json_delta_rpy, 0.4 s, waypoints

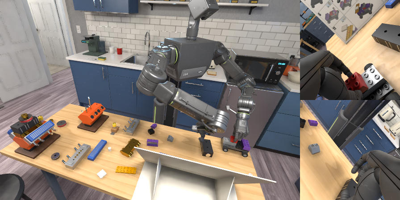R 418 -179 992, 0 0 -100, -87 50 0, 22, tips 13 15 90, 14 63 91, 5 37 62, -8 34 55, -18 33 50. L 468 56 925, 0 -1 -100, -68 73 -1, 17, tips 13 -18 104, 12 -57 105, 5 -38 52, -8 -35 47, -18 -35 43. Base. Camera 771 -655 1508, -75 42 -51, 46 89 4

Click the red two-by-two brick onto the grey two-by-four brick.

{"right": {"position": {"x": 0.1, "y": -0.2, "z": 0.0}, "rotation": {"roll": 0.1, "pitch": -0.2, "yaw": -0.4}, "grip": 0.27, "thumb": {"thumb_x": -0.1, "thumb_y": 0.5, "thumb_z": -0.1}, "index": {"index_x": -0.5, "index_y": -0.6, "index_z": 0.1}, "middle": {"middle_x": 0.0, "middle_y": 0.0, "middle_z": 0.1}, "ring": {"ring_x": 0.0, "ring_y": -0.8, "ring_z": -0.6}, "little": {"little_x": 0.2, "little_y": 0.0, "little_z": 0.0}}, "left": {"position": {"x": -0.5, "y": 0.4, "z": -0.6}, "rotation": {"roll": 0.3, "pitch": 0.4, "yaw": 0.5}, "grip": 0.02, "thumb": {"thumb_x": 1.0, "thumb_y": -16.8, "thumb_z": -4.0}, "index": {"index_x": 3.0, "index_y": 16.2, "index_z": -5.0}, "middle": {"middle_x": 0.0, "middle_y": 0.0, "middle_z": 1.0}, "ring": {"ring_x": -0.1, "ring_y": 0.7, "ring_z": 0.5}, "little": {"little_x": 0.3, "little_y": 0.0, "little_z": -0.1}}, "base": {"forward": 0.0, "left": 0.1, "turn_left": 0.0}}
